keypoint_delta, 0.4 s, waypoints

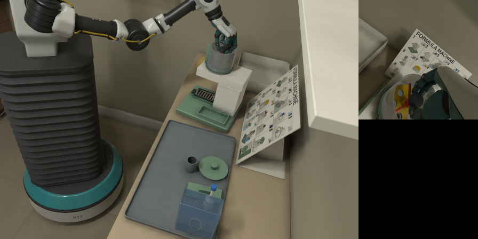R 247 574 1094, 0 100 0, 94 0 -34, 22, tips 15 28 124, 24 65 125, 6 66 125, -10 41 58, -21 41 53. Base. Camera 1633, 7 67 74, 99 -11 0

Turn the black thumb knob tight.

R501499499520500507480500495t501503499i499499499m500499499r500500500l500500499 B500500500
